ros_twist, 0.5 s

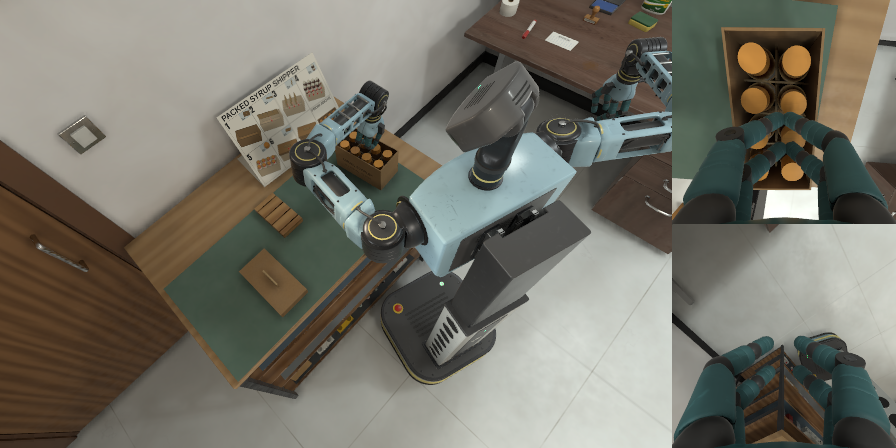R 189 -647 169, 0 0 -100, -95 32 0, 20, tips 19 -18 131, 19 18 131, -19 18 131, -19 -18 131. L 508 28 147, 11 5 -99, 38 -92 0, 0, tips 19 6 131, 19 -7 131, -19 -4 130, -19 9 131. Base. Camera -236 411 1148, 46 -12 -88, -46 -88 -12

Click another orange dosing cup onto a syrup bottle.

right_twist: {linear: {x: -0.002, y: 0.001, z: 0.001}, angular: {x: 0.00, y: 0.00, z: 0.00}}
right_gripper: {position: 0.020}
right_thumb: {thumb_x: 0.000, thumb_y: 0.000, thumb_z: 0.000}
right_index: {index_x: 0.000, index_y: 0.000, index_z: 0.000}
right_middle: {middle_x: 0.000, middle_y: 0.000, middle_z: 0.000}
right_ring: {ring_x: 0.000, ring_y: 0.000, ring_z: 0.000}
left_twist: {linear: {x: 0.004, y: -0.011, z: -0.044}, angular: {x: 0.00, y: 0.00, z: 0.00}}
left_gripper: {position: 0.000}
left_thumb: {thumb_x: 0.000, thumb_y: 0.000, thumb_z: 0.000}
left_index: {index_x: 0.000, index_y: 0.000, index_z: 0.000}
left_middle: {middle_x: 0.000, middle_y: 0.000, middle_z: 0.000}
left_ring: {ring_x: 0.000, ring_y: 0.000, ring_z: 0.000}
cmd_vel: {linear: {x: 0.000, y: 0.000}, angular: {z: 0.000}}
